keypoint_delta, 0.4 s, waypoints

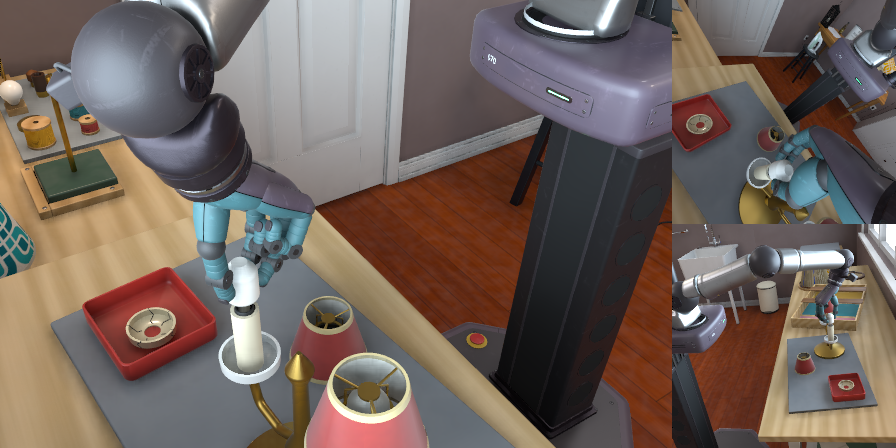R -82 381 427, -9 99 -14, 53 17 83, 23, tips 15 29 124, 24 66 125, 6 67 125, -10 42 56, -22 41 51. Base. Camera 608, 0 60 80, 100 0 0

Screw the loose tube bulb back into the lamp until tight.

R509500484477502567486497499t502520494i498489497m500490497r500500500l500500500 B500500500
